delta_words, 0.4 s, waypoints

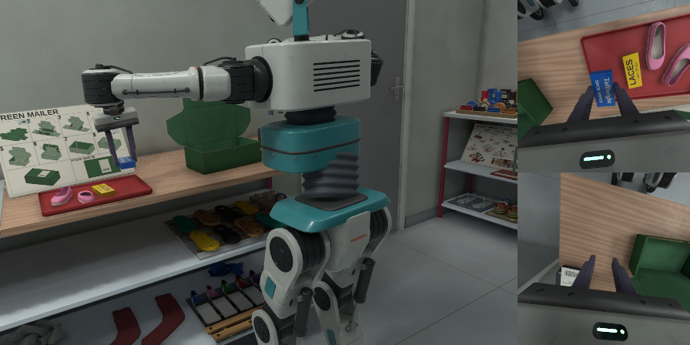R 58 221 1668, -3 100 4, -83 0 -56, 40. L -462 304 1287, 0 99 17, -87 9 -48, 48. Base. Camera 1253, -2 28 96, 100 6 0

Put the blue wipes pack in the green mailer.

R right 0 L right 116 up 36 away 83 ccw 6 close 2 B500500500
